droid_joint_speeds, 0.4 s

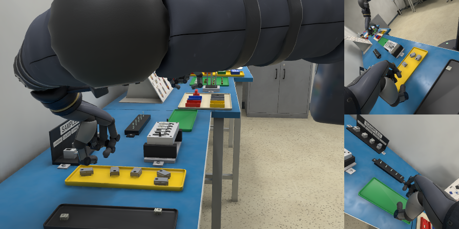R joints 112 67 -123 107 78 -41 27, 553 -306 111, 0 0 -100, 94 33 0, 22, tips 17 21 107, 17 72 108, 6 44 74, -10 41 66, -21 39 60. L joints 87 61 -98 96 122 -62 -69, 486 241 70, -1 0 -100, 3 100 0, 11, tips 18 -29 106, 18 -66 108, 7 -44 74, -10 -40 66, -22 -39 59. Torso joints 688. Base. Camera 73 739 331, 44 -86 -26, -89 -45 -1

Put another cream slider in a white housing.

[0.01, 0.01, 0.00, 0.01, 0.00, -0.01, 0.00, 0.77, 0.000, 0.000, 0.000, 0.000, 0.000, 0.000, 0.000, 0.000, 0.000, 0.000, 0.000, 0.000, 0.000, 0.000, 0.000, -0.13, -0.31, 0.01, -0.84, -0.03, -1.27, -1.98, 0.89, 0.000, 0.000, 0.000, 0.000, 0.000, 0.000, 0.000, 0.000, 0.000, 0.000, 0.000, 0.000, 0.000, 0.000, 0.000, -0.003, 0.000, 0.000, 0.000]
